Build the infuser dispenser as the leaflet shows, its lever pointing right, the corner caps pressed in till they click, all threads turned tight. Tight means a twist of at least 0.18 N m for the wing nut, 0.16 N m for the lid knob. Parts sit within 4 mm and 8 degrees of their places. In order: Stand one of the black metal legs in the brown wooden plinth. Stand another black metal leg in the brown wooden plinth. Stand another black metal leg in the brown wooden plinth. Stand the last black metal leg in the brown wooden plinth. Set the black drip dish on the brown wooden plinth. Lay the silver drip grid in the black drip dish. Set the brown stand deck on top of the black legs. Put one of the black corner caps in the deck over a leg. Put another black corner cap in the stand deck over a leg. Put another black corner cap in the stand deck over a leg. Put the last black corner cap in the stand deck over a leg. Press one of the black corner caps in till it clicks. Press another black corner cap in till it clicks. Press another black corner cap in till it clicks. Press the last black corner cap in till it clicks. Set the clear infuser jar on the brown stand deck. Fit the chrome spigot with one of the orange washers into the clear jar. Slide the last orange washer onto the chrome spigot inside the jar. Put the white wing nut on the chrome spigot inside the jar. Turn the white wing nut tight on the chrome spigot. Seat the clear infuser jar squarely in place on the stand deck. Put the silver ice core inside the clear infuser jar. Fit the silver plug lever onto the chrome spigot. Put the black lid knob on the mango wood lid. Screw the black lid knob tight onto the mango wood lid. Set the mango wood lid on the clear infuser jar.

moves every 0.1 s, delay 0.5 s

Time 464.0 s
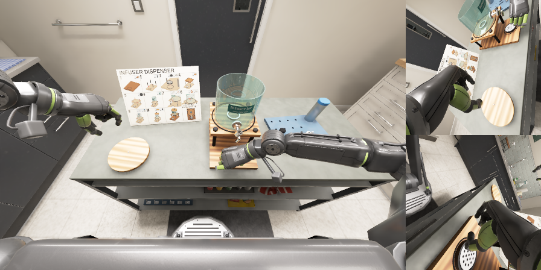C552 R523634316492595530404500473024t516520607i516574607m506544574r490540566l479539560e615565282 L422578324488598513428500430027t515482625i516424625m506456574r490460566l479461560e362552248 E500552

R502499500
L502499499
hold
hold
R500499499
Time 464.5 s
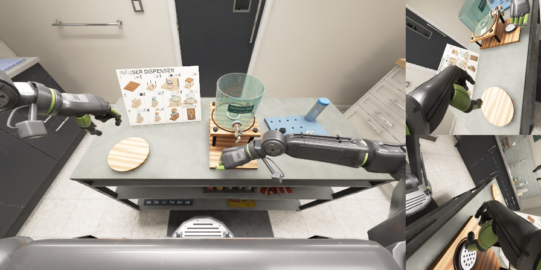C552 R523634316492595530404500473024t516520607i516574607m506544574r490540566l479539560e615565282 L422579324488598513429500430027t515482625i516424625m506456574r490460566l479461560e362552248 E500552

B500498500
B500493500
B500485500
R503499499 B500477500
B500469500
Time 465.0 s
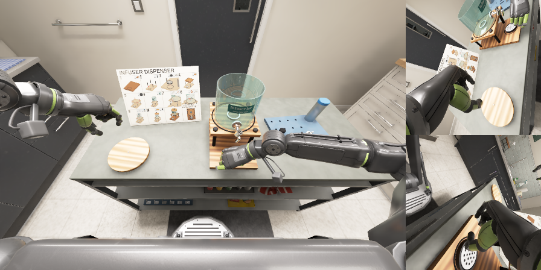C552 R523633316492595530404500473024t516520607i516574607m506544574r490540566l479539560e615565282 L422579324488598513429500430027t515482625i516424625m506456574r490460566l479461560e362552248 E500552

B500462500
B500455500
B500450500
B500445501
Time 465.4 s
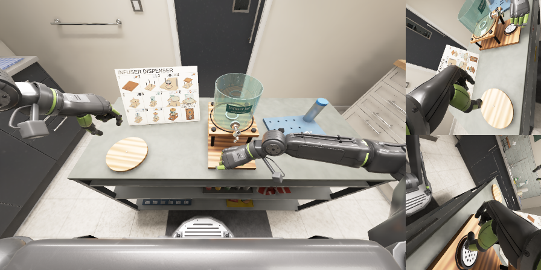C552 R524633316492595530404500473024t516520607i516574607m506544574r490540566l479539560e617565281 L423579324488598513429500430027t515482625i516424625m506456574r490460566l479461560e364553249 E500552

B501441501
B501437500
B500434500
B500432500
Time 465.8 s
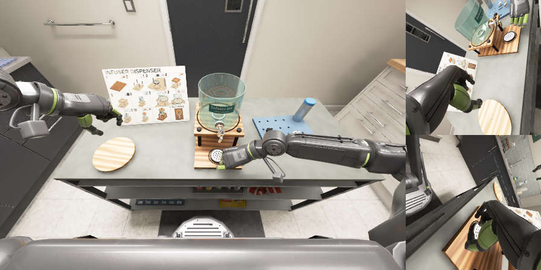C552 R524633316492595530404500473024t516520607i516574607m506544574r490540566l479539560e616565281 L423579324488598513429500430027t515482625i516424625m506456574r490460566l479461560e363553249 E500552

B500432500
B500433500
B500434500
B500437500
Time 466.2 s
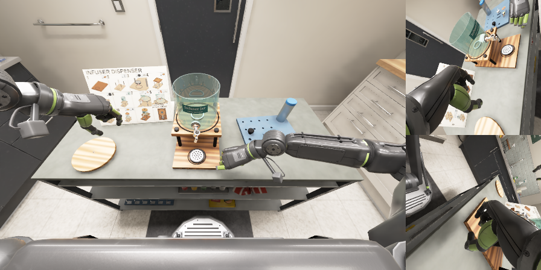C552 R524633316492595530404500473024t516520607i516574607m506544574r490540566l479539560e616565281 L423579324488598513429500430027t515482625i516424625m506456574r490460566l479461560e363553248 E500552

B500440500
B500444501
B500448501
B500454500
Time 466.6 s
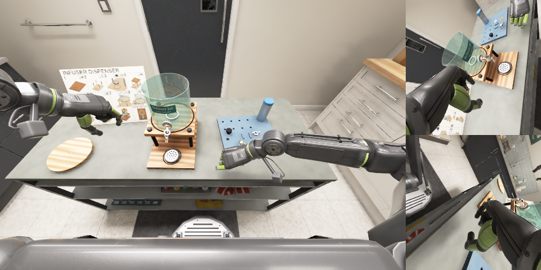C552 R523633316492595530404500473024t516520607i516574607m506544574r490540566l479539560e615565282 L422578324488598513429500430027t515482625i516424625m506456574r490460566l479461560e362552248 E500552

B500460500
B501467500
B501475500
B500482500
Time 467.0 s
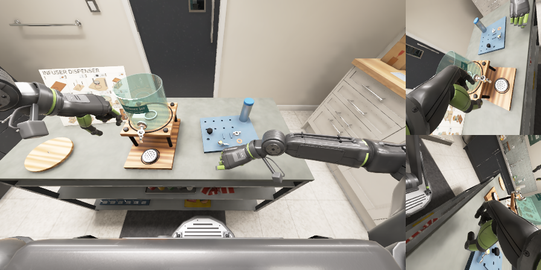C552 R523633316491595530404500473024t516520607i516574607m506544574r490540566l479539560e612565282 L422578324487598513429500430027t515482625i516424625m506456574r490460566l479461560e359552248 E500552

B499490500
hold
hold
hold
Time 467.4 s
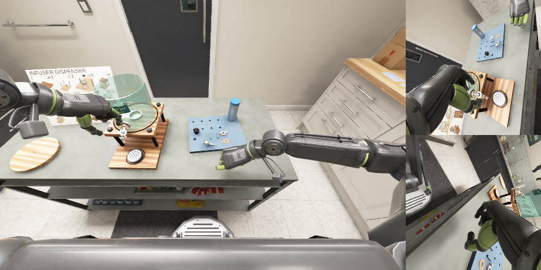C552 R523633316491595530404500473024t516520607i516574607m506544574r490540566l479539560e614565282 L422578324487598513429500430027t515482625i516424625m506456574r490460566l479461560e361552248 E500552

hold
hold
hold
hold
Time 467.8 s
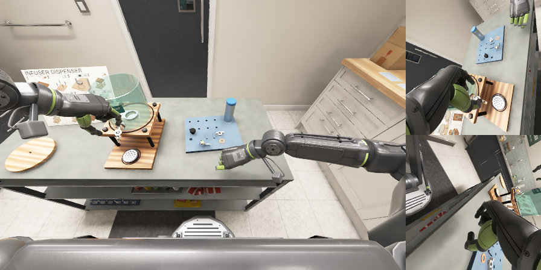C552 R523633316492595530404500473024t516520607i516574607m506544574r490540566l479539560e614565282 L422579324488598513429500430027t515482625i516424625m506456574r490460566l479461560e362552248 E500552

hold
hold
R500500510504500501500
R500501522509500502500
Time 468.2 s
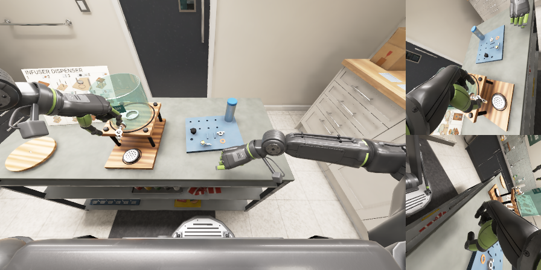C552 R523633316492595530404500473024t516520607i516574607m506544574r490540566l479539560e615565282 L422579324488598513429500430027t515482625i516424625m506456574r490460566l479461560e362552248 E500552

R500503533513500504500
R500504540516500505500
R500504544518500505500
R500504545518500505500
R500504545518501505500e491509508
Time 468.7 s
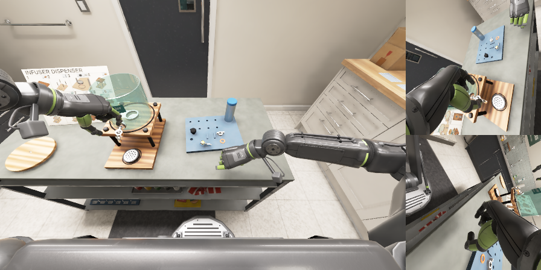C552 R523634319491594534404500473024t516520607i516574607m506544574r490540566l479539560e615566282 L422579324488598513429500430027t515482625i516424625m506456574r490460566l479461560e362552248 E500552

R499504544518501505500
R500503537515500505500
R501502527511500504500
R501501515
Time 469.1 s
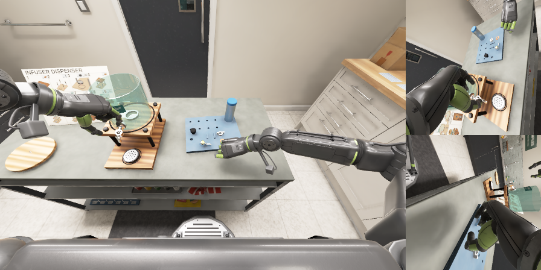C552 R523635338485583554404500473024t516520607i516574607m506544574r490540566l479539560e612570284 L422579324488598513429500430027t515482625i516424625m506456574r490460566l479461560e362552248 E500552

R500500503503500500500
R501499499
hold
hold
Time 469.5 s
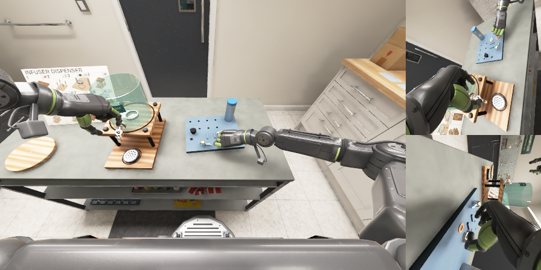C552 R523636356480567571403500474024t516520607i516574607m506544574r490540566l479539560e608575286 L422578324488598513429500430027t515482625i516424625m506456574r490460566l479461560e362552248 E500552

hold
hold
R500499498
hold
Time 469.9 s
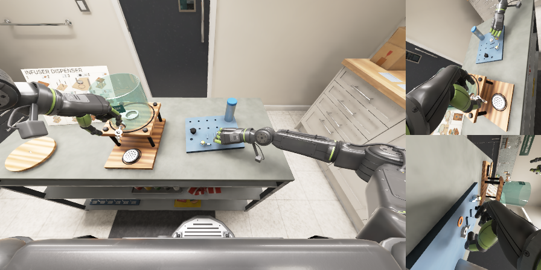C552 R523637358480564574403500474024t516520607i516574607m506544574r490540566l479539560e608576286 L422578324488598513429500430027t515482625i516424625m506456574r490460566l479461560e362552248 E500552

hold
R500499499
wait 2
R500506500
R500514501499500500500
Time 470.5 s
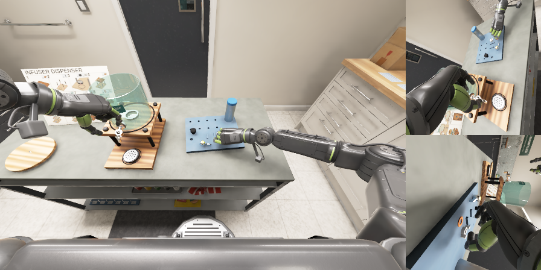C552 R522637358480564574403500474024t516520607i516574607m506544574r490540566l479539560e608575286 L422578324488598513429500430027t515482625i516424625m506456574r490460566l479461560e362552248 E500552

R500516500
R500514499
R500512499
R501510499
R500506499
Rt501499500
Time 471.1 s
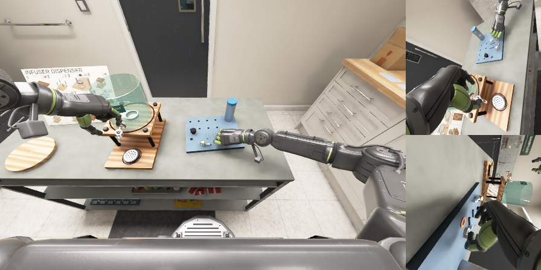C552 R522641359480565574403500474024t516520607i516574607m506544574r490540566l479539560e606579286 L422578324488598513429500430027t515482625i516424625m506456574r490460566l479461560e362552248 E500552

hold
Ri500500501
R501503498t502503501i501496501
Rt502504501
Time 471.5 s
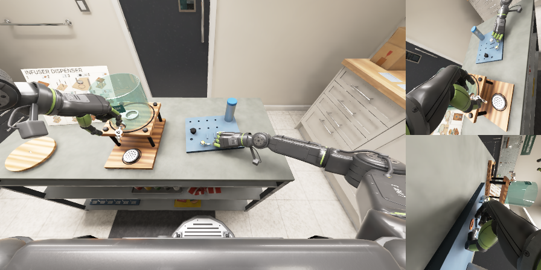C552 R522645359480564574403500474023t515521606i516574607m506544574r490540566l479539560e605583285 L422578324488598513429500430027t515482625i516424625m506456574r490460566l479461560e362552248 E500552

Ri501496501
R502504498500500500500t502504500i501495500
hold
Ri500495500
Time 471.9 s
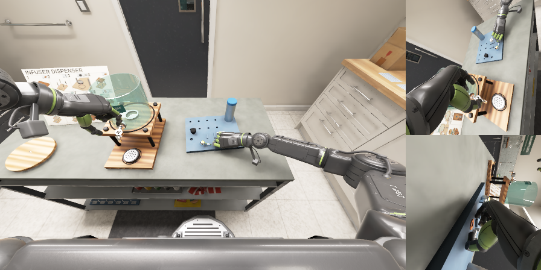C552 R522645359480564574403500474024t515520606i517574607m506544574r490540566l479539560e605583285 L422579324488598513429500430027t515482625i516424625m506456574r490460566l479461560e362553249 E500552

Rt502502500i501495500
Rt501502500
Rt501503500i500495500
Rt501500500i500498499
